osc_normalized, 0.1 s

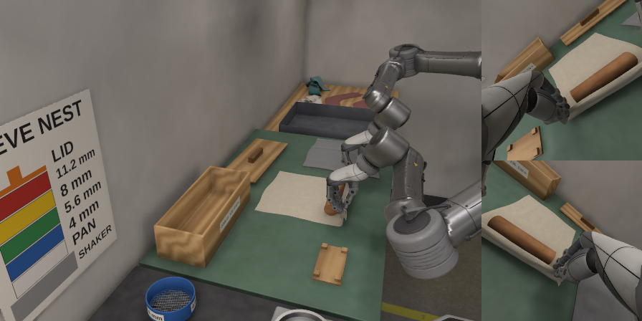R 529 -94 63, -5 0 -100, 100 -2 -5, 0, tips 17 43 135, 26 54 136, 3 49 134, -11 50 131. L 533 120 63, -5 0 -100, -100 1 5, 0, tips 17 -42 135, 24 -54 136, 8 -52 136, -11 -51 131. Base. Camera 438 1148 710, 33 -83 -45, -93 -36 -2

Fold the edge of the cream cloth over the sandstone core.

[0.100, 0.001, 0.006, 0.003, 0.046, 0.000, 1.00, 0.000, 0.000, 0.000, 0.000, 0.000, 0.000, 0.000, 0.000, 0.000, 0.000, 0.000, 0.000, 0.105, -0.002, 0.003, 0.004, 0.041, -0.001, 0.99, 0.000, 0.000, 0.000, 0.000, 0.000, 0.000, 0.000, 0.000, 0.000, 0.000, 0.000, 0.000, 0.000, 0.000, 0.000]
